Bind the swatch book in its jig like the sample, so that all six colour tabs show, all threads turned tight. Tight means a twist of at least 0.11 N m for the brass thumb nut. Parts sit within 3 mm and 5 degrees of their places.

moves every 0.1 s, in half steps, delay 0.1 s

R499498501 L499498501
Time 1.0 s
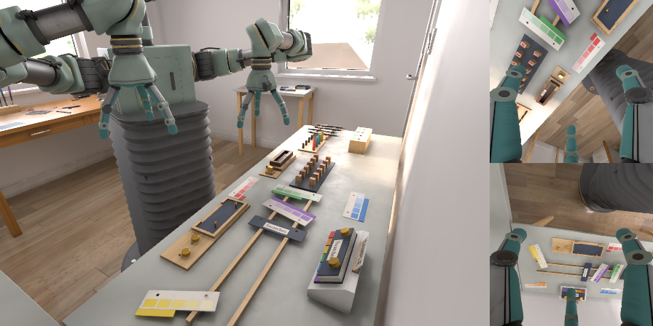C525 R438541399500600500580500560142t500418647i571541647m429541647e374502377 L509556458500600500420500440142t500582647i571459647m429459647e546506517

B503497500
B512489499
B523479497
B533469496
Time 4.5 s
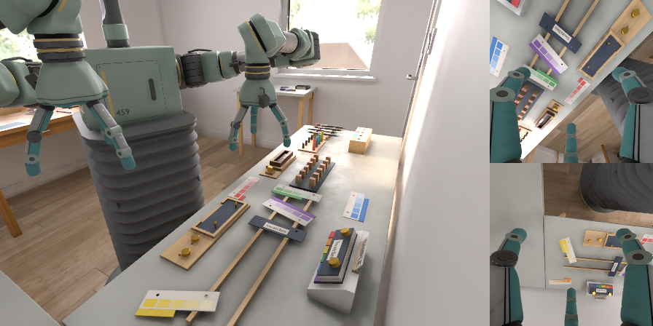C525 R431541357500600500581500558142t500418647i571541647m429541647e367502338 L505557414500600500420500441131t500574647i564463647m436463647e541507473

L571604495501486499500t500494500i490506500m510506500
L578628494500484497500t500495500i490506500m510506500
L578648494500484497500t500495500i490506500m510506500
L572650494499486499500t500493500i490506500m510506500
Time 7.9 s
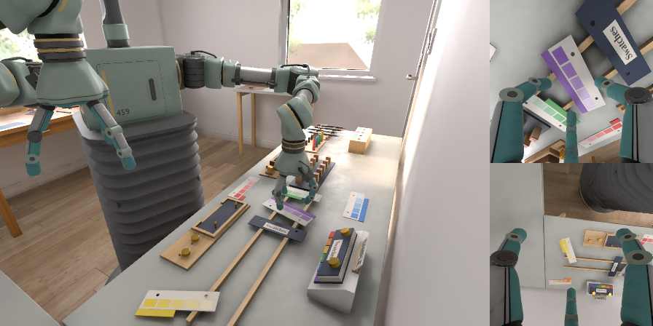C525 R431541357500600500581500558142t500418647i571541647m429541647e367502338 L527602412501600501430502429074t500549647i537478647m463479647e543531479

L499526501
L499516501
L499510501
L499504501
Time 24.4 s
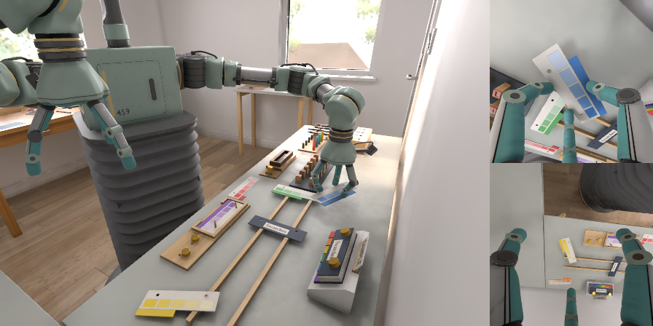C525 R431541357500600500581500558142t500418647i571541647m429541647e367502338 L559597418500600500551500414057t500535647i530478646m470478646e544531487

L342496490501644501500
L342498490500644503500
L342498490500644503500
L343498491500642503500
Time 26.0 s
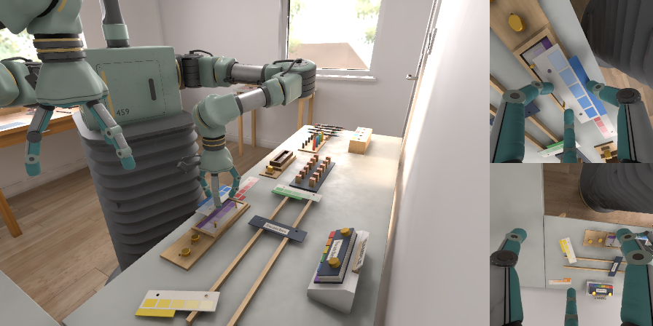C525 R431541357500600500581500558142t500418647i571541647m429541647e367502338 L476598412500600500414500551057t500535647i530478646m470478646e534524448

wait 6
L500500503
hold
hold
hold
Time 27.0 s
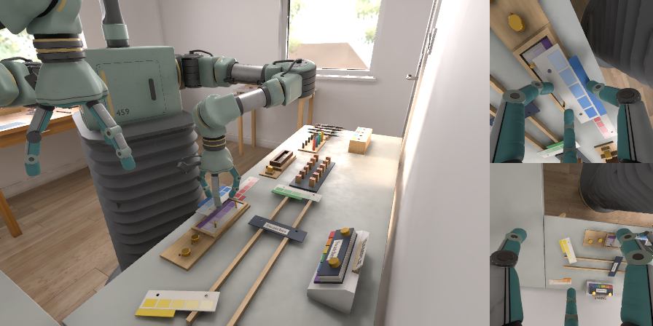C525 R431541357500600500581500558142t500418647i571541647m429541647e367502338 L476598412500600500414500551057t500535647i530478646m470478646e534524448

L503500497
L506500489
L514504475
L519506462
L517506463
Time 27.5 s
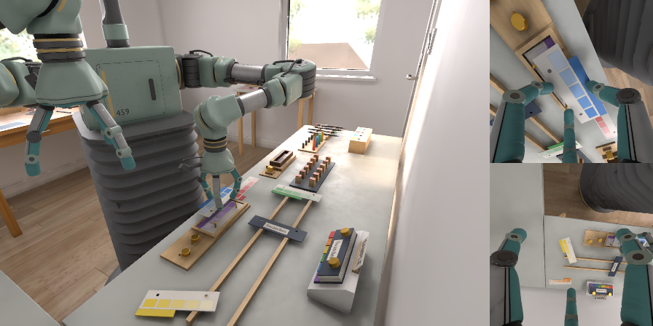C525 R431541357500600500581500558142t500418647i571541647m429541647e367502338 L477599410500600500414500551057t500535647i530478646m470478646e534525448

L513504473
L507506487
L501508496
L500510500
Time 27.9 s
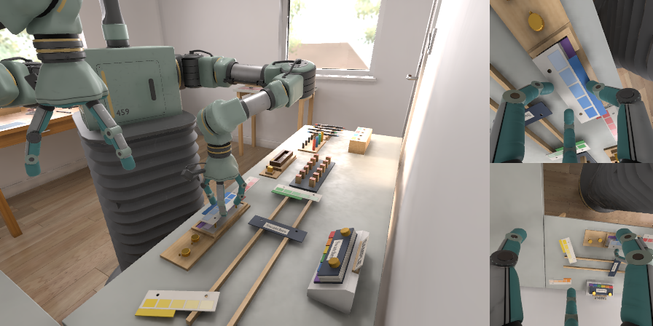C525 R431541357500600500581500558142t500418647i571541647m429541647e367502338 L480600405500600500414500551057t500535647i530478646m470478646e533525447

L499510501
L499512501
L499514501
L499516501
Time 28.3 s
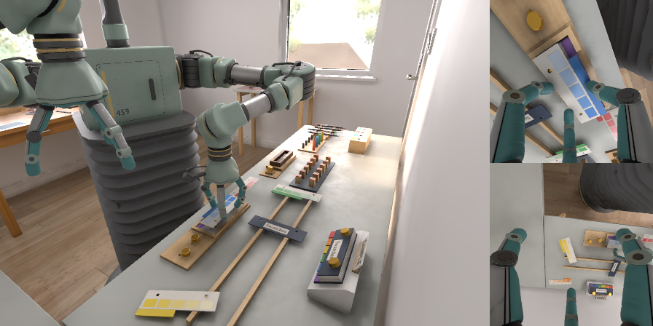C525 R431541357500600500581500558142t500418647i571541647m429541647e367502338 L480602405500600500414500551057t500535647i530478646m471478646e533526447

L499514501
hold
hold
L500500503
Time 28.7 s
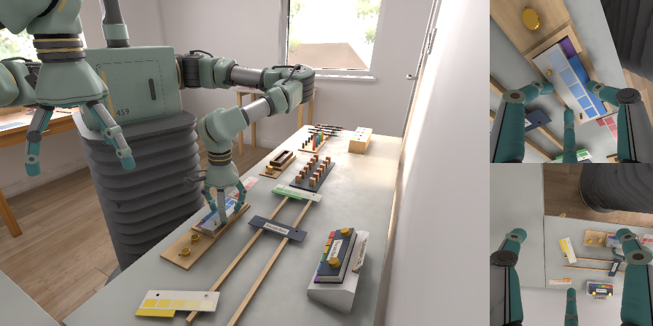C525 R431541357500600500581500558142t500418647i571541647m429541647e367502338 L480605405500600500414500551057t500535647i530478646m471478646e533528447

hold
L500498503
Li496506498m504506498
Lt500495498i499504499m501504499
Lt500504499i505501500m495501500
Lt500511500i509499501m491498501
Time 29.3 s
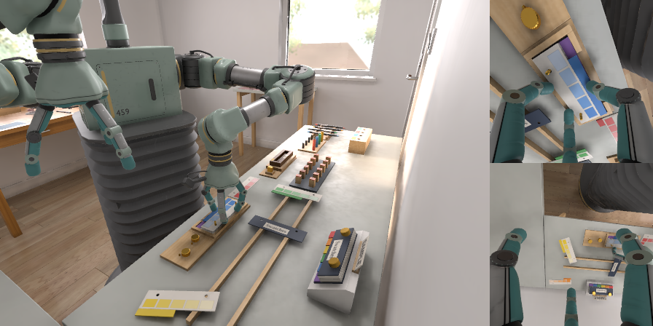C525 R431541357500600500581500558142t500418647i571541647m429541647e367502338 L480605405500600500414500551057t500535647i530478646m471478646e533528447

Lt500511500i510498501m489498501
Li508498501m491498501
Lt500503500i504499500m496500500
Li501500500
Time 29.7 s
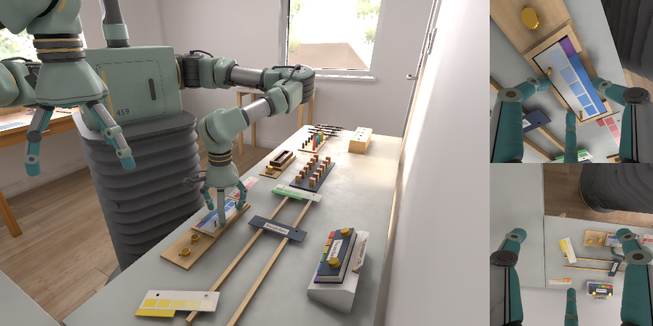C525 R431541357500600500581500558142t500418647i571541647m429541647e367502338 L480605405500600500414500551075t500545646i539477646m461477647e533528447

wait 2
L499496501
L499490501
L499484501
L499476501
L503470503
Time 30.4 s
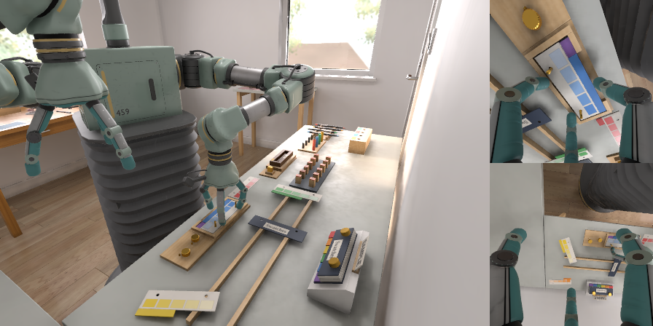C525 R431541357500600500581500558142t500418647i571541647m429541647e367502338 L480604405500600500414500551077t500546646i540477646m460477646e533527447

L510464507500492500500e508486514
L525464514500480500500
L555472530500454500500
L586480547500432500500
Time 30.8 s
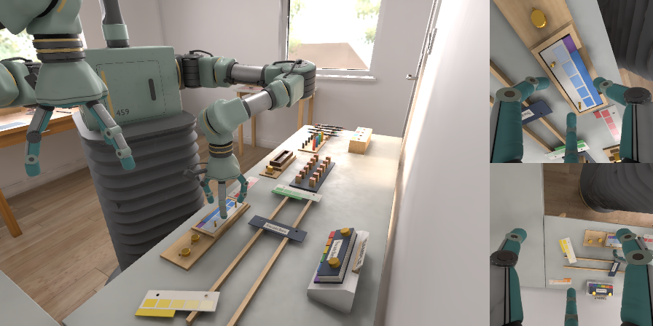C525 R431541357500600500581500558142t500418647i571541647m429541647e367502338 L481599406500600500412500548077t500546646i540477646m460477646e534525449

L608490559500414500500
L618496566500406500500
L621498566499402499500
L621498566499402499500
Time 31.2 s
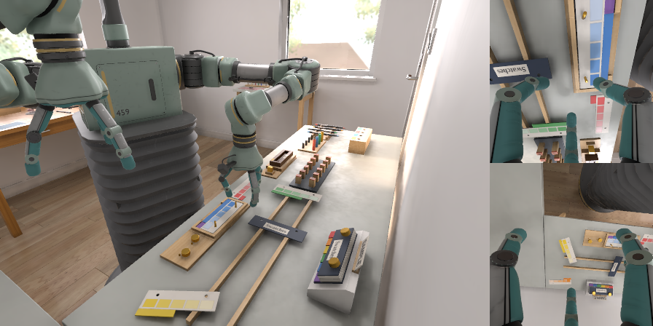C525 R431541357500600500581500558142t500418647i571541647m429541647e367502338 L498597414500600500400500504077t500546646i540477646m460477646e541525468

L620498565500402500500
L620500565500404500500
L618502563501406499500
L611502559501412499500
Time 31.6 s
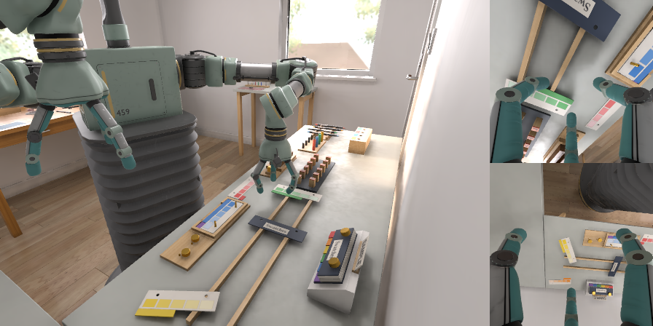C525 R431541357500600500581500558142t500418647i571541647m429541647e367502338 L519597425499600500414499448077t500546646i540477646m460477646e544526490

L586504547501430499500
L556506532500452500500
L527504516
hold
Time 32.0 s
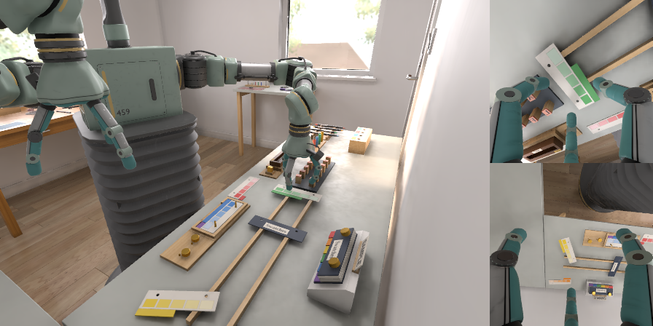C525 R431541357500600500581500558142t500418647i571541647m429541647e367502338 L535598434499600500445500416077t500546646i540477646m460477646e543527502

L499498501500498497500
L497496500
hold
hold
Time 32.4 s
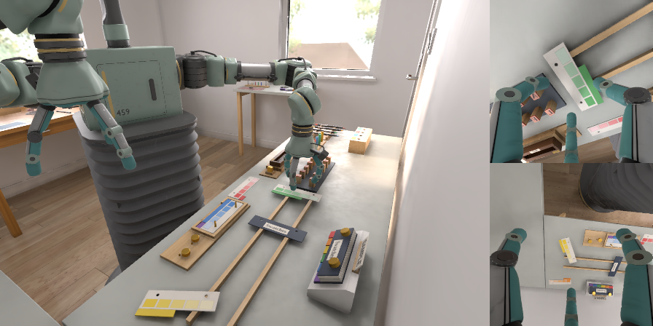C525 R431541357500600500581500558142t500418647i571541647m429541647e367502338 L537599434500600500449500414077t500546646i540477646m460477646e543527503

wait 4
L496496499
hold
hold
hold
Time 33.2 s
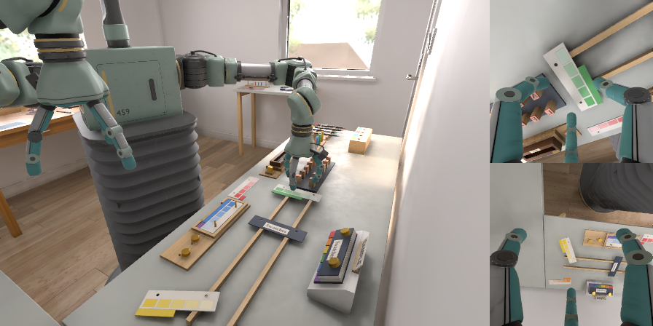C525 R431541357500600500581500558142t500418647i571541647m429541647e367502338 L537598434500600500449500414077t500546646i540477646m460477646e543527503

L497506500
L497514500
L496524501
L496530501
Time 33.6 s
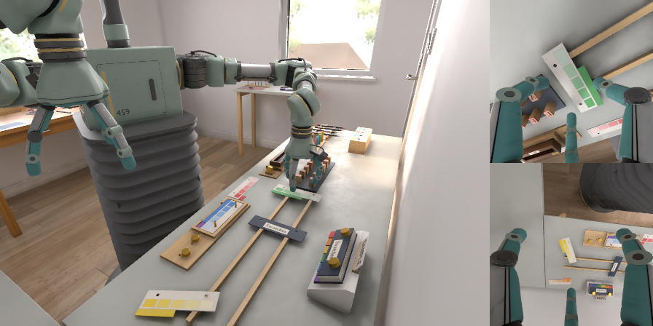C525 R431541357500600500581500558142t500418647i571541647m429541647e367502338 L537600434500600500449500414077t500546646i540477646m460477646e543527503

L497528500
L497524500
L497516500
L497510500
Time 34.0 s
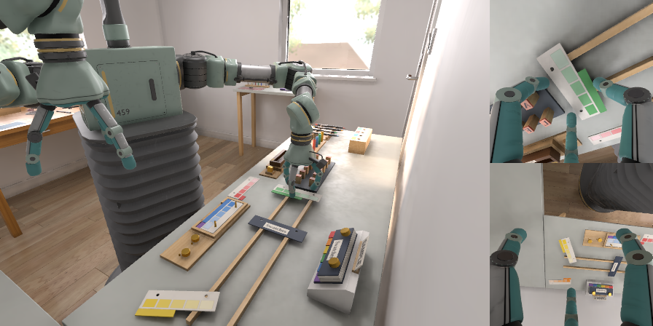C525 R431541357500600500581500558142t500418647i571541647m429541647e367502338 L536605434500600500449500414077t500546646i540477646m460477646e543530502

L499504501
hold
L499498501
hold
hold
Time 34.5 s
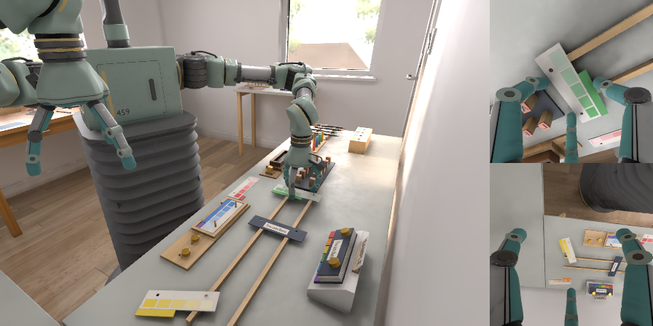C525 R431541357500600500581500558142t500418647i571541647m429541647e367502338 L536607434500600500449500414077t500546646i540477646m460477646e543531502

Lt500495500i496503500m504502500
hold
Lt500495500i496502500m504502500
Lt500495500i496502500m504502500
Lt500495500i496502500m504502500
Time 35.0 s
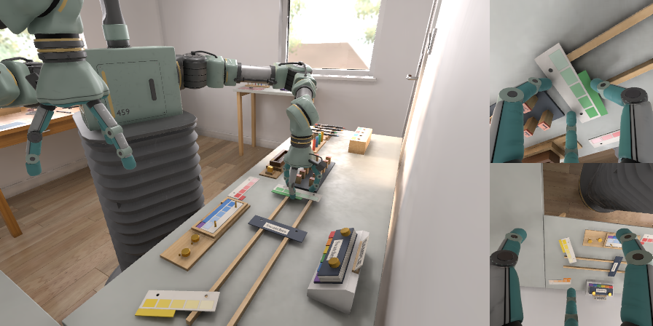C525 R431541357500600500581500558142t500418647i571541647m429541647e367502338 L536607434500600500449500414068t500542646i537479647m463479647e543531502

Lt500495500i496503500m504503500
Lt500495500i501500500m504503500
Lt500495500m504503500
Lt500501500i502499500m504503500
L499498501501500501500t500501500m504504500
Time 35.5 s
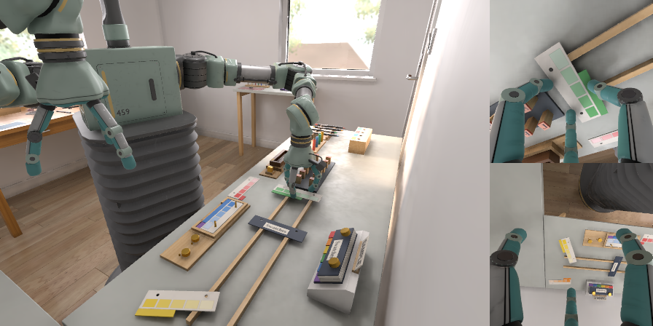C525 R431541357500600500581500558142t500418647i571541647m429541647e367502338 L536606434500600500449500414062t500537647i535479647m467480647e543530502

Lm505504500
Lm505504500
L497498500m505504499
Lm506504499
Lm506504499
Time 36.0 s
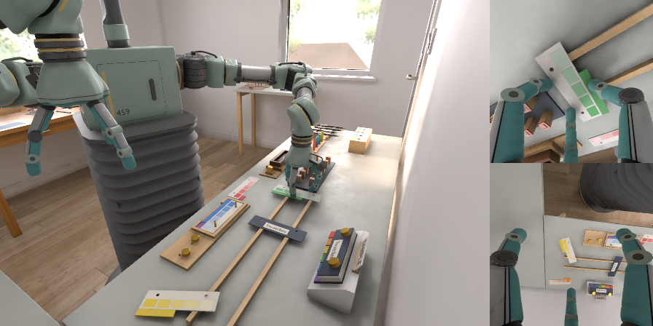C525 R431541357500600500581500558142t500418647i571541647m429541647e367502338 L536606434499600500449500414060t500539647i535479647m471482647e543530502

Lm505504499
Lm505505499
Lm505505499
hold
Lm505505499
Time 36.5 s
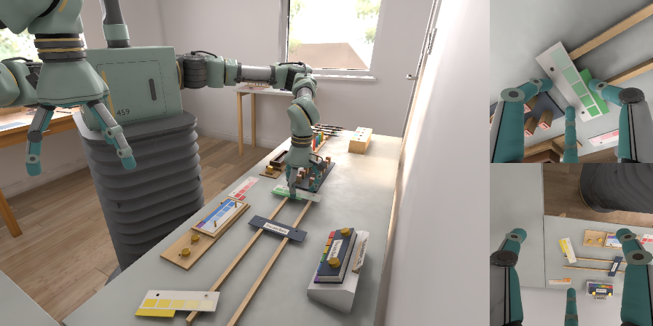C525 R431541357500600500581500558142t500418647i571541647m429541647e367502338 L536606434499600500449500414058t500540647i535479647m474483647e543530502

Lt500499500
Lm505505499
Lm506506499
hold
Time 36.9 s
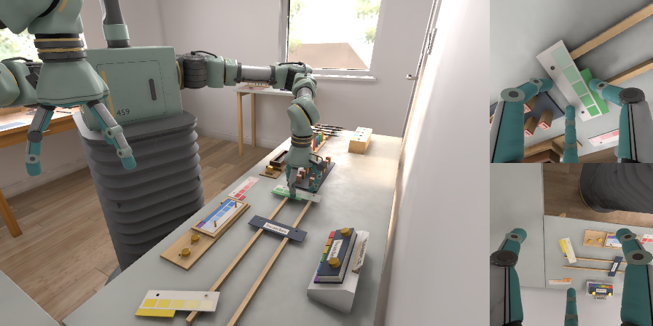C525 R431541357500600500581500558142t500418647i571541647m429541647e367502338 L536606434499600500449500414058t500540647i535479647m476483648e543530502

Lm506506499
Lm506506499
Lt500498499m507506498
Lm507507498
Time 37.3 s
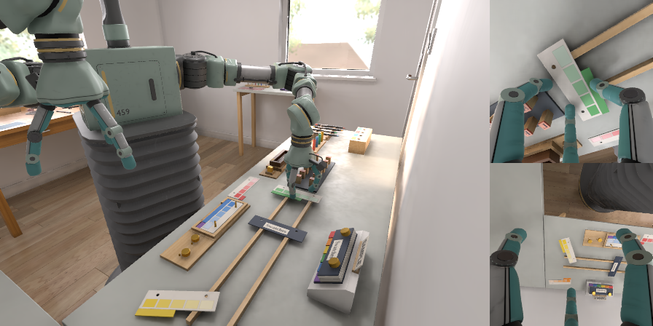C525 R431541357500600500581500558142t500418647i571541647m429541647e367502338 L536606434499600500449500414057t500541647i535479647m477484648e543530502

Lt500499499m507507498
Lm507507498
Lt500499500
Lt500499500m506507499
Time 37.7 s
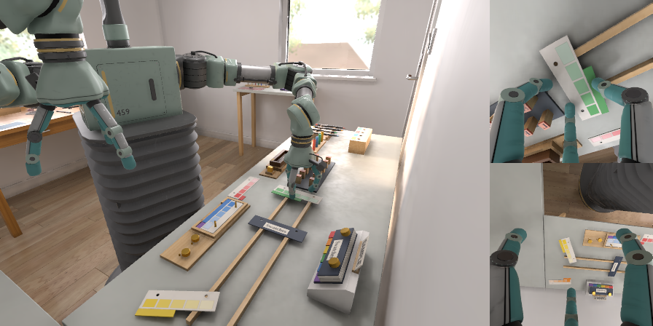C525 R431541357500600500581500558142t500418647i571541647m429541647e367502338 L536606434499600500449500414057t500544647i535479647m481486648e543530502

Lt500499500m506507499
Lm507507498
Lt500499500m507507498
Lt500499500m507507498
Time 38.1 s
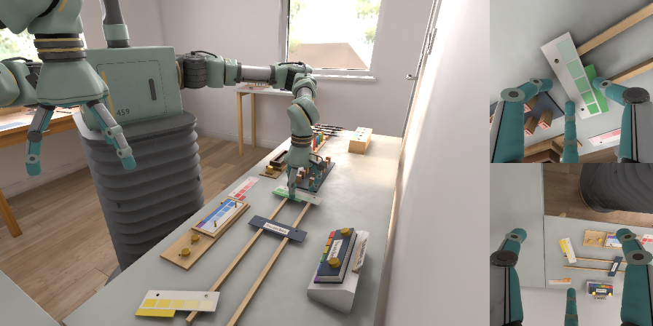C525 R431541357500600500581500558142t500418647i571541647m429541647e367502338 L536606434499600500449500414056t500546647i535479647m484488648e543530502

Lt500499499m507507498
Lt500499499m507507498
Lt500499499m507507498
Lt500499500m507507498
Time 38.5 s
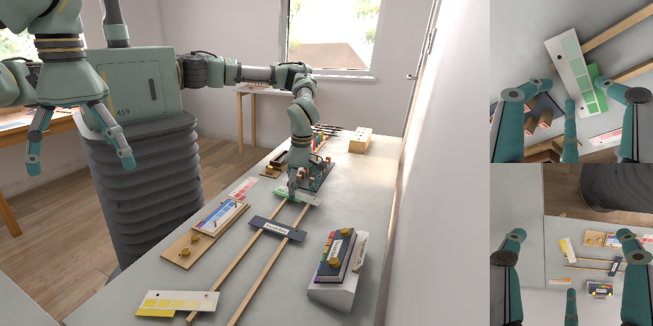C525 R431541357500600500581500558142t500418647i571541647m429541647e367502338 L536606434499600500449500414055t500549647i535479647m488490648e543530502

Lt500499500m507507498
Lt500499500m506507498
Lt500498500i498501500m504505497
Lt500493500i493504499m507507495
